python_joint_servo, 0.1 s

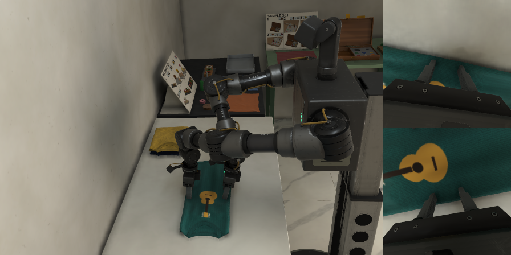R joints 85 -2 -126 108 -60 -28 19, 415 -48 21, 23 0 -97, -1 -100 0, 54. L joints 74 -17 -105 38 -69 -5 -34, 570 -49 19, 7 0 -100, -1 -100 0, 54. Torso joints 776. Base. Camera 323 1253 1112, 14 -85 -50, -99 -11 -8
right.servo_j([1.484, -0.037, -2.206, 1.877, -1.054, -0.482, 0.325])
right.gripper.move(0.054)
left.servo_j([1.293, -0.290, -1.827, 0.662, -1.213, -0.087, -0.598])
left.gripper.move(0.054)
torso.move(0.776)
base.move(0.000, 0.000, 0.000)

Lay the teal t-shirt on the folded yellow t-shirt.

right.servo_j([1.470, -0.035, -2.213, 1.858, -1.043, -0.487, 0.306])
left.servo_j([1.280, -0.306, -1.843, 0.619, -1.198, -0.074, -0.619])
